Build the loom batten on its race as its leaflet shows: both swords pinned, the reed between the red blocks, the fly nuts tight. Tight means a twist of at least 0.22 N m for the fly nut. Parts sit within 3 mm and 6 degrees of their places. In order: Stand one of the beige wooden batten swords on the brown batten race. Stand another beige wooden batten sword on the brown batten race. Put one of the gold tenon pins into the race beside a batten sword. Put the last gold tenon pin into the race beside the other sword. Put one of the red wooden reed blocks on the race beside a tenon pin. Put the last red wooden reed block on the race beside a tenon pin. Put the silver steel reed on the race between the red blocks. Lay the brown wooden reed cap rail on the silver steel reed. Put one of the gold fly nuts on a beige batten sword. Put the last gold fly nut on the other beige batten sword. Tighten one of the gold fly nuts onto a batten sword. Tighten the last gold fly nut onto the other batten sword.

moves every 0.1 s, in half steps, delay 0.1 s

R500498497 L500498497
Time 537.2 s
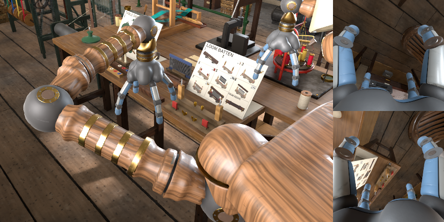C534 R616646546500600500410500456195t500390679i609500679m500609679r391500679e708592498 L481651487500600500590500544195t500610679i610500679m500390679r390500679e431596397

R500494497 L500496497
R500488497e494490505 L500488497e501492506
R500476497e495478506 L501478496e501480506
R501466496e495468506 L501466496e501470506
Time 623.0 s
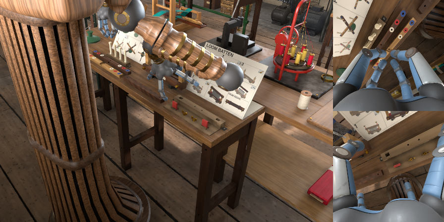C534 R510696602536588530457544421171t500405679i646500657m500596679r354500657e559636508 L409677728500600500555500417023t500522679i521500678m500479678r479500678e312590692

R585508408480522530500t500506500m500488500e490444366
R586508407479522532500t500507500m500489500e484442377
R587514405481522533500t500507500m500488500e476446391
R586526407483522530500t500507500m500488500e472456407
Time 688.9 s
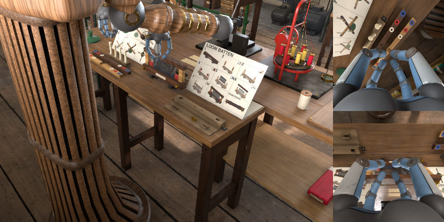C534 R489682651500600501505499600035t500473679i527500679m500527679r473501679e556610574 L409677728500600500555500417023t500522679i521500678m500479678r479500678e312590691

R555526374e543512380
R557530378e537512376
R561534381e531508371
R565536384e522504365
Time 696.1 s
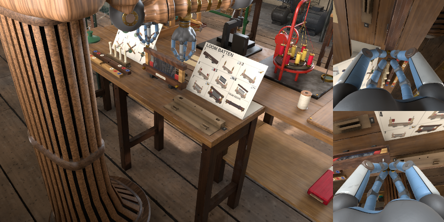C534 R522679646500600499483499401011t500484678i515500677m500516678r484500677e568572560 L470679708500600500521500402023t500522679i521500678m500479678r479500678e366593707

R497514510
R499508504501496498500
hold
hold
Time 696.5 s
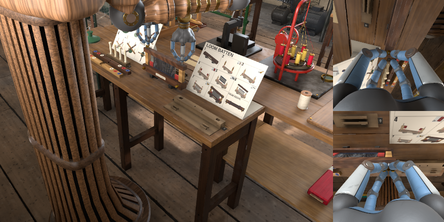C534 R522682650500600500495500400011t500484678i515500677m500516678r484500677e566575563 L470679708500600500521500402023t500522679i521500678m500479678r479500678e366593707

R500498497502500501500
hold
hold
hold
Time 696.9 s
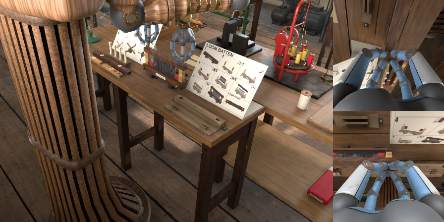C534 R522682650500600500495500400011t500484678i515500677m500516678r484500677e566575563 L470679708500600500521500402023t500522679i521500678m500479678r479500678e366593707

hold
R498498496
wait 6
R501500496
R502504497
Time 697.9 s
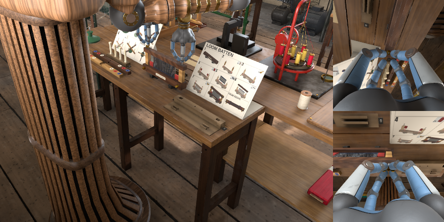C534 R522682650500600500495500400011t500484678i515500677m500516678r484500677e566575563 L470679708500600500521500402023t500522679i521500678m500479678r479500678e366593707

R502506497
R500508497498500499500
R500510497
R500510497
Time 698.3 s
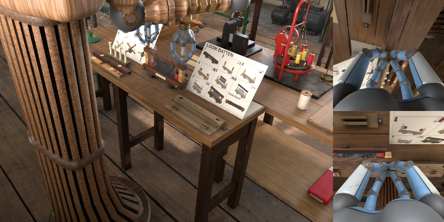C534 R522684650500600500495500400011t500484678i515500677m500516678r484500677e566576563 L470679708500600500521500402023t500522679i521500678m500479678r479500678e366593707

R500510497
R500510497
hold
hold
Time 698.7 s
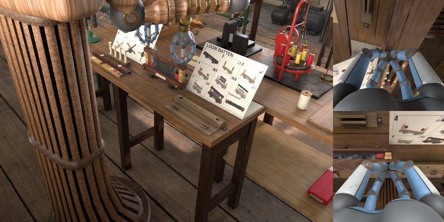C534 R522686650500600499495499400011t500485678i515500677m500516678r484500677e566578563 L470679708500600500521500402023t500522679i521500678m500479678r479500678e366593707

R500500497500524500500e500504503 L500506497
R500502497500550500500 L501514496
R500502497501572498500e499510504 L501518496
R500502497501588498500t500503498i497502498e502508501 L500522497500502500500
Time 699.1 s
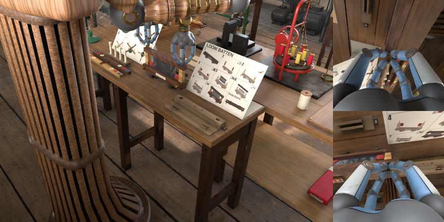C534 R522687650500600499470499405011t500485678i515499677m500515677r484501677e566578563 L470681708500600500521500402023t500522679i521500678m500479678r479500678e367595706

R500500497500594500500 L498520499500520500500
R500500497500596500500e500510500 L500516497500542500500
R500502497500596500500 L500510497500566500500e512492501
R500500497500592500500i497503499m499497498r503497498 L500502497500584500500e509488502
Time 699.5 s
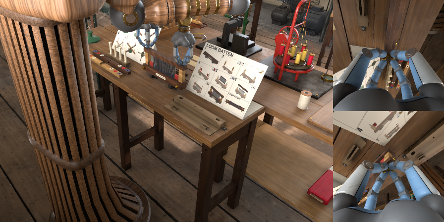C534 R522687650500600500415500447011t500485677i515499677m500515677r484502677e566579563 L470686708500600500499500400023t500522679i521500678m500479678r479500678e368595706

R500500497500592500500t500501499i499501499m499498499r502499499 L498498499501592498500
R500500497500592500500t500499500i500499500m501500500r500501500e499514502 L500498497500594500500e509488502
R500500497500592500500i501500500m500501500r499500500 L500498497500596500500
R500500497500590500500t500498500i502501500m500502500r498499500e499512502 L500498497500596500500e513484502
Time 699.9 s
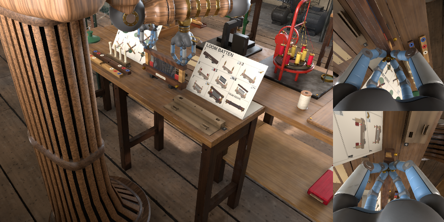C534 R522687650500600500400500505012t500484677i516498677m500516678r484502678e567581562 L470686708500600500443500418024t500522679i521500678m499478679r479500678e368593707

R498500499500590500500t500498500i503501500m500503500r497498500 L498498499500594500500m502500501
R498498499500592500500t500498500e499514502 L500498497500594500500
R500498497500592500500i502502500 L500498497500594500500m502501500
R500498497500592500500e499510502 L500498497500596500500e512488501
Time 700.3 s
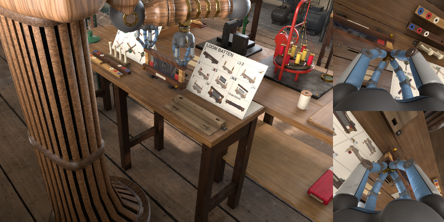C534 R522687650499600500426500567017t500482678i519497677m501519678r481503678e567583561 L470686708500600500403500476025t500522679i521500678m499477680r479500678e368590707

R498500499500592500500r500498500 L500498497500596500500
R498498499500592500500i500503500e498512503 L500498497502594501500e514490501
R500498497500592500500r500498500 L500498497500594500500m502502499
R500498497501590498500 L500498497500594500500t500498499e507494500
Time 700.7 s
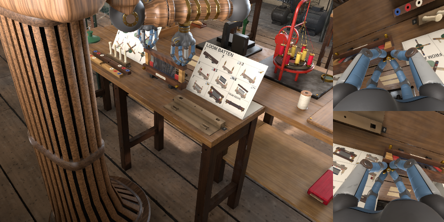C534 R522687650500600500495500600018t500482677i520498677m501519678r480502678e567586560 L470686708499600500416499554025t500522679i521500678m500477680r479500678e369587707

R498500496500590500500e498514503 L498498499500594500500m502502498
R500498497500592500500 L500496497500596500500
R500498497500592500500i499502500 L500498497500596500500e507492500
R500500497500592500500r501498499e498520499 L500500497501594498500
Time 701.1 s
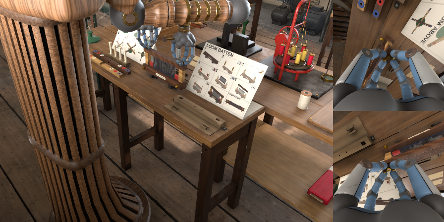C534 R522687650500600500553500585018t500482677i520499677m501519678r480501678e567588560 L470686708500600500464500593024t500522679i521500678m500478679r479500678e370586707

R498498499500592500500 L500498497500594500500
R498498499501592498500i498502499e498518499 L498498499500594500500t500499500
R500498497501590498500e498512503 L498498499500594500500m500502500
R500496497500590500500r501500500 L498496499500594500500
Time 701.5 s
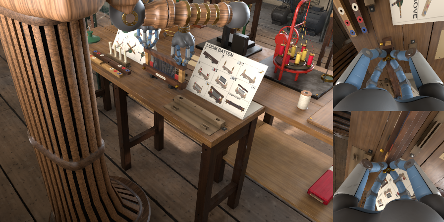C534 R522687650500600500595500531018t500482678i520499678m501519678r480501677e567591559 L470686708500600500534500594024t500522679i521500678m501478678r479500678e370584707

R500496497500584500500e497518500 L500498497500588500500e509496502
R500494497500572500500r502500500 L500498497501574498500
R500494497500546500500 L500498497501546498500
L498498496500518500500
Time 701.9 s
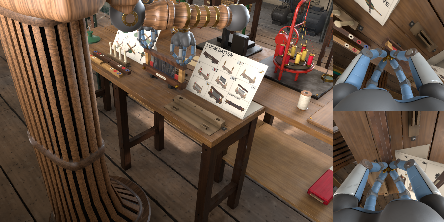C534 R522686650500600500594500466018t500482678i519499677m501519678r480501678e567595558 L470686708500600500586500551024t500522679i521500678m500478679r479500678e370583707

Rr502500499
Ri498502499
hold
hold
Lt500499499
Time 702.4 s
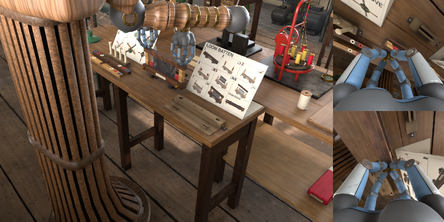C534 R522686650500600500593500463018t500482678i519499677m501519678r481502678e567595558 L470686708500600500588500548023t500522679i521500678m500479679r479500678e370583707

Rr501499499 L497500498m501501499
hold
Rr501499499
Ri498501499
hold
R498494499501492498500 L500492497500492500500
R498480499501468498500e501482506 L500480497500468500500m501500500
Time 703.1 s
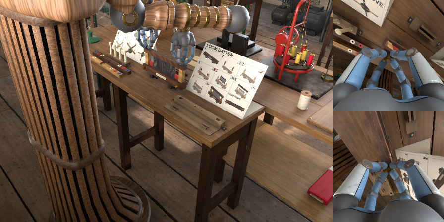C534 R522686650500600500593500463018t500482678i519499677m501519678r481502677e567595558 L470686708500600500588500548023t500522679i521500678m500479678r479500678e370583707

R500472497500444500500e501472506 L500474497500444500500e505488504
R500474497500424500500i499500500e501474506 L500476497500424500500m499499500e507490500
R500482497500412500500t500498500i502499501m500501500r499500501e500480507 L501482498500412500500t500501501m499499501e507498498
R500490497499406502500t500497501i503500502m500502501r498500502e498486509 L501490498500406500500e507506498
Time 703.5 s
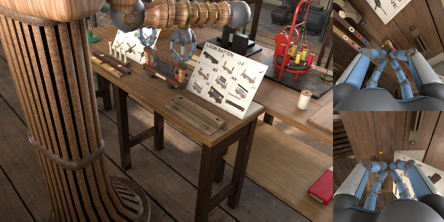C534 R522681650501600500600499510018t500481678i518500677m501519678r481501677e568589558 L470682708500600500556500583023t500521678i521500678m500479678r479500678e370580707

R500496500499406502500i503500502r498499502e498490506 L500496497500406500500e508508503
R500500497500406500500m499502501r498499501 L500500497500406500500
R500498497500406500500e498490506 L500498497500406500500e509508502
R500498497500408500500i501500500 L500498497500408500500
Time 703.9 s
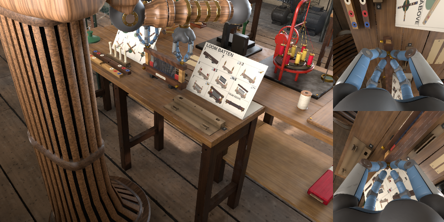C534 R522681650500600500569500573023t500479678i521500679m500521679r479500679e568586559 L470681708500600500488500599024t500522679i521500678m500478679r479500678e369581707

R498498499500408500500e498492506 L500498497500408500500
R500500497500406500500 L498498496500406500500
R500498497500406500500e497490508 L500498497500406500500e504510501
R500500497500406500500 L498500499500406500500
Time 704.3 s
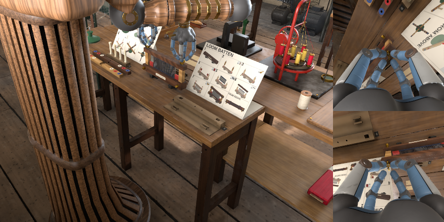C534 R522680650500600500514500599023t500479678i521500679m500522679r478500679e568584559 L470681708500600500433500574024t500522679i521500678m500478679r479500678e369582707

R498498499500406500500e497492508 L498496499500406500500e507508500
R498498499500408500500 L500498497500408500500
R500498497500408500500e497494508 L500498497500408500500e510506500
R500498497500406500500 L500498497500406500500
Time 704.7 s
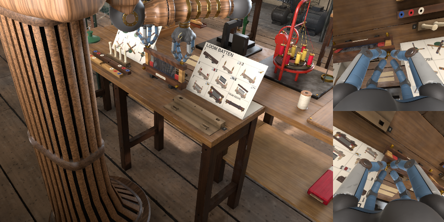C534 R522681650500600500446500584023t500479678i521500679m500522679r478500679e568582560 L470681708500600500401500512024t500522679i521500678m500478679r479500678e369584707

R500498497500406500500e498492506 L498498499500406500500
R500498497500408500500 L498500499500406500500
R498498499500408500500e498496506 L498498499500406500500e506512499
R497498498500406500500 L498498496500408500500
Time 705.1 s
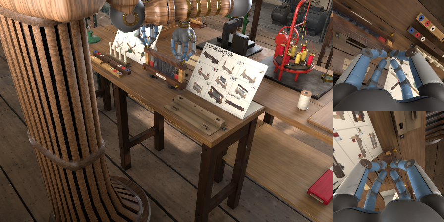C534 R522681650500600500402500521023t500479678i521500679m500522679r478500679e567580561 L470681708500600500422500437024t500522679i521500678m500478679r479500678e368586707

R500498497500406500500e498496506 L500498497500408500500e506512499
R500500497500406500500 L500498497500406500500
R500498497500406500500e498496506 L500498497500406500500e506512499
R498498496502406501500 L498500496500406500500
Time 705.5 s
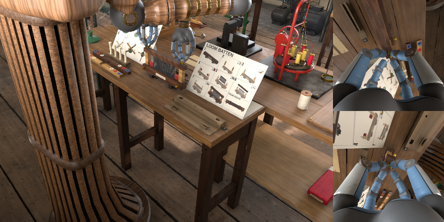C534 R522681650500600499409500460023t500479678i521500679m500522679r478500679e567579561 L470681708500600500473500404024t500522679i521500678m500478679r479500678e368587707

R498498499502408501500e498496506 L498500499501406498500e506512499
R498502499500410500500 L500502497501408498500
R500510497501416498500e496504509 L500508497500416500500e508514499
R500520497500432500500e498512509 L498518496500434500500
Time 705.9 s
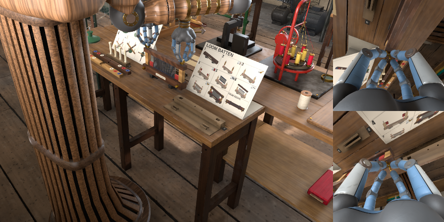C534 R522681650500600499456499410023t500479678i521500679m500522679r478500679e567578562 L470681708500600500542500409024t500522679i521500678m500478679r479500678e367590707

R500522497500480500500e498514506 L500520497500482500500
R500518497500532500500e499518504 L500520497500532500500e508510499
R500510497500570500500e499518502 L500510497500568500500e510498500
R500502497500588500500e500514500 L498502499500588500500e510496500
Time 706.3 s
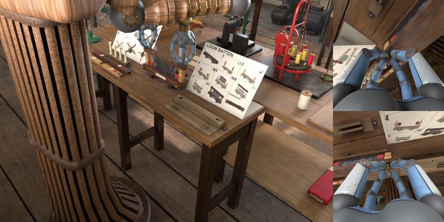C534 R522685650500600499472499404023t500479678i521500679m500522679r478500679e567580562 L470686708500600499556500417024t500522679i521500678m500478679r479500678e368592707

R500500497501594498500 L500498497500594500500
R500498497501596498500e500514500 L500498497501596498500e512488501
R500498497500596500500 L500498497501596498500
R500498497500594500500e499514502 L498498499500596500500
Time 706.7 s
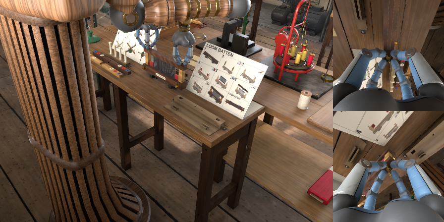C534 R522686650500600500417500444024t500478679i521500679m500522679r478500679e567582561 L470686708500600500491500400024t500522679i522499679m500478679r478501679e368590707

R498500499500594500500m499499500 L500498497500594500500i500502500r500498500
R498498499500596500500e499512502 L500498497502594501500e514490501
R500498497500596500500 L500498497502596501500
R500498497500596500500e499512502 L500498497500596500500i499502500r500498500e510494500
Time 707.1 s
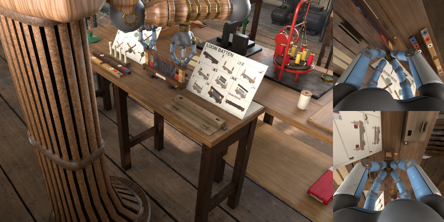C534 R522686650500600500401500512025t500478679i521500679m501523679r478500679e567585561 L470686708500600500428500431024t500522679i522499679m500478679r478501679e369588707

R498500499500596500500m498498499 L498498499500596500500r501498500
R498500499500594500500e499516502 L498498499500596500500i499502500e510490500
R500498497500594500500t500501500m498498499 L500498497500594500500r501498500
R500498497500596500500m498498499e500518497 L500498497500594500500r501498500
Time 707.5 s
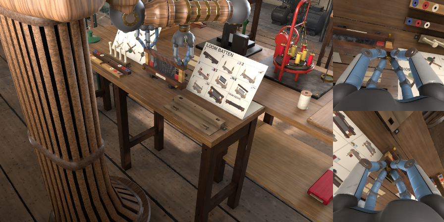C534 R522686650499600500433500575024t500478679i521500679m501522679r478500679e567587560 L470686708500600500400500497024t500522679i523500679m500478679r478500679e370585707

R500498497500596500500 L500498497502596501500
R500498497500596500500e499514502 L500498497502596501500i498501499r502498499e514494498
R500500497500594500500 L500498497500594500500
R500498497500594500500m498498499 L498498499500594500500r502499499e510496500
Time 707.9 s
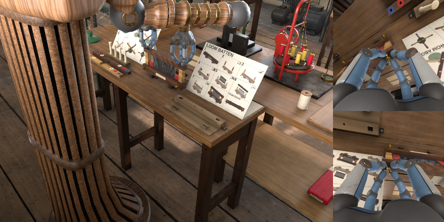C534 R522686650499600500500500600024t500478679i521500679m500522679r478500679e567590559 L470686708500600500423500563024t500522679i522501679m500478679r478500679e370584707

R500498497500596500500 L498498499500596500500
R498498499500596500500e496518502 L500498497500596500500e510496503
R500500497500596500500 L500498497500594500500
R500498497501594498500m498499499e496520502 L500498497500594500500e510498500
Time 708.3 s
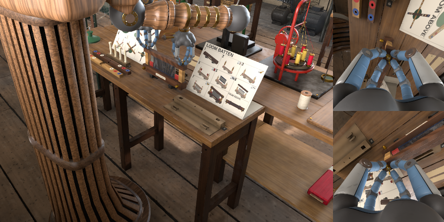C534 R522686650500600500572500569024t500478679i521500679m500521679r478500679e567595557 L470686708500600500492500600024t500522679i522500679m500478679r478499679e371582707

R498498496500594500500 L500498497500596500500i498500499
R498498499500596500500e496522502 L500498497500596500500e507498498
R500500497500596500500 L498498496500594500500
R500498497500586500500m499499500e495518504 L498498496501586498500r502500499e508498499
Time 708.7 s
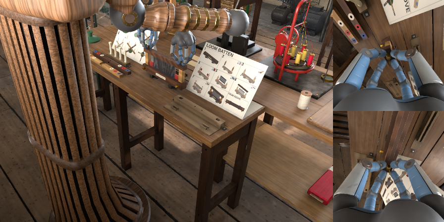C534 R522686650500600500599500513024t500478679i521500679m499521678r478500679e567599557 L470686708500600500553500585024t500522679i522500679m500478679r478500679e371581707

R500498497500572500500t500501499 L498498499501572498500
R500498497501544498500 L498496499500546500500i498501499
R500500497501518498500
hold
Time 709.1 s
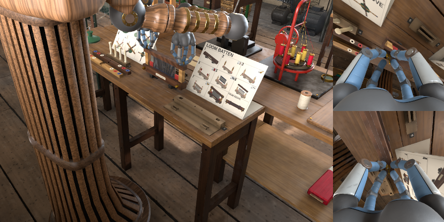C534 R522686650500600500592500462023t500478679i521500679m499521678r478500679e567602556 L470686708500600500588500547024t500522679i522500679m500478679r478500679e371580707

Rm500500501
R498498499500496500500
R498488499500478500500 L500488497500480500500r501498499
R500476497500456500500m501500500 L500476497500454500500e504490501
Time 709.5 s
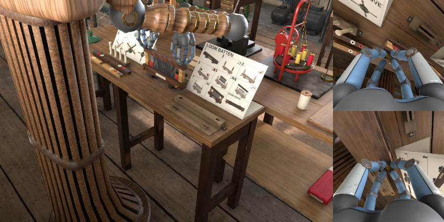C534 R522686650500600500592500461024t500478679i521500679m499522679r478500679e566602556 L470686708500600500589500546024t500522679i522500679m500478679r478500679e371580707

R498474496500432500500e503468510 L498474499500432500500e504488501
R498480496500416500500e503466510 L500478497500416500500i501500500r499501500e503496502
R498486499500408500500e500476510 L500486497500408500500r499501501e506502499
R498494499500406500500t500500501e500486507 L500494497500406500500i501499501r499501501e507504500
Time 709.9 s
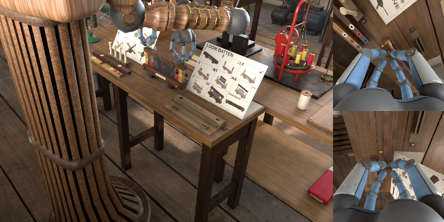C534 R522681650500600500600500508023t500479678i521500679m500521679r478500679e567596557 L470682708500600500557500582024t500522679i520501678m500478679r479499678e370578707

R500498497500406500500 L500500497500408500500
R500498497500408500500e498486509 L500500497500408500500e508508499
R501498498500408500500 L500498497500406500500
R500498497500406500500e498486509 L500498497500406500500e510506503
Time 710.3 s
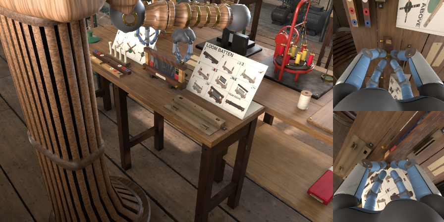C534 R522681650500600501571499571023t500479679i521500679m500521679r478500679e568593557 L470681708500600500491500600024t500522679i522500679m500478679r478500679e370578707

R498500496500406500500 L498498496500406500500
R498498499500406500500e498486509 L500496497500406500500e509506502
R498498499500406500500 L500498497500408500500
R498498499500406500500e497486510 L498498499500408500500e510508500
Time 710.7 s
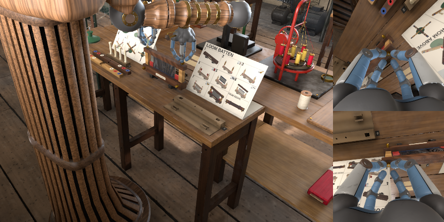C534 R522681650500600501499499600023t500479679i521500679m500521679r478500679e568588558 L470681708500600500422500562024t500522679i522500679m500478679r478500679e370579707

R500500497500408500500 L498500499500406500500
R500498497500408500500 L500498497500406500500e510506500
R500498497500406500500 L500498497500406500500
R500496497500406500500e497486510 L500498497500408500500e508508499
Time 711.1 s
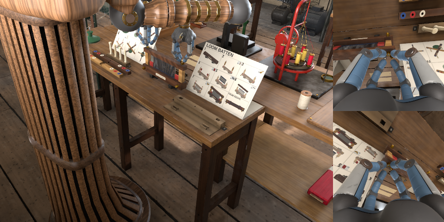C534 R522681650499600500434499575023t500479679i521500679m500521679r478500679e568586559 L470681708500600500400500497024t500522679i522500679m500478679r478500679e370580707

R500498497500406500500 L498498499500408500500
R498498499501406498500 L498498499500406500500e510506500
R497500498500408500500e498496506 L500500497500406500500
R500498497500408500500 L500498497500406500500
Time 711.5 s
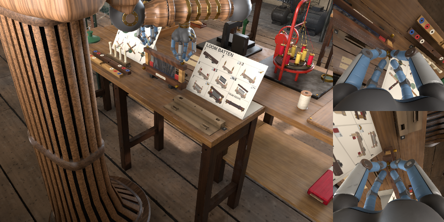C534 R522681650500600500401500514023t500479679i521500679m500521679r478500679e568584560 L470681708500600500426500432024t500522679i522500679m500478679r478500679e370580707

R500498497500406500500e498492506 L500498497500406500500
R500500497500406500500 L498500496500408500500
R500498497500406500500e496490509 L497498498501408498500e504506501
R500498497500406500500 L498498499501406498500
